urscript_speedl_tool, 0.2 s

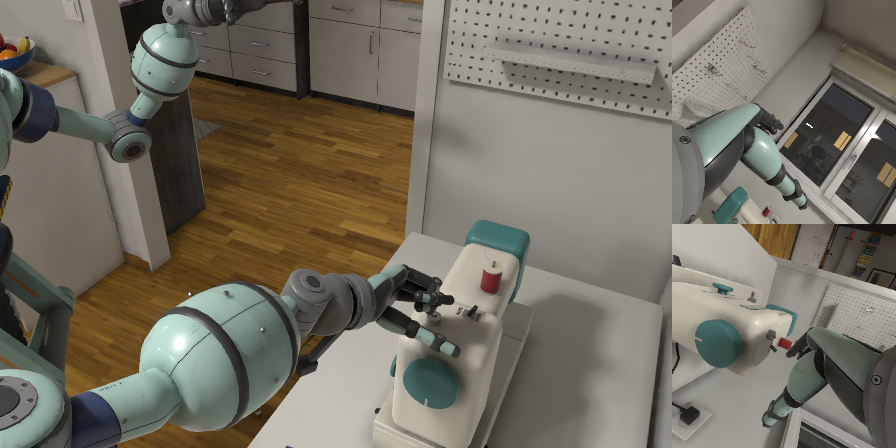R 144 539 555, 92 37 -15, 11 12 99, 64, tips 15 -7 125, 15 101 125, 6 44 74, -10 40 66. L -125 249 1010, 42 2 -91, -84 38 -38, 96, tips 15 12 123, 21 -106 124, 4 -106 125, -13 -107 122. Camera 881, 0 57 82, 100 0 0

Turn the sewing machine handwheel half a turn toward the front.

speedl(in_tool([0.015, -0.072, -0.033, -0.21, -0.84, -0.35]), a=5) # right
rq_move(86) # right
set_thumb([0.000, 0.000, 0.000]) # right
set_index([0.000, 0.000, 0.000]) # right
set_middle([0.000, 0.000, 0.000]) # right
set_ring([0.000, 0.000, 0.000]) # right
speedl(in_tool([0.000, 0.000, 0.000, 0.00, 0.00, 0.00]), a=5) # left
rq_move(0) # left
set_thumb([0.000, 0.000, 0.000]) # left
set_index([0.000, 0.000, 0.000]) # left
set_middle([0.000, 0.000, 0.000]) # left
set_ring([0.000, 0.000, 0.000]) # left
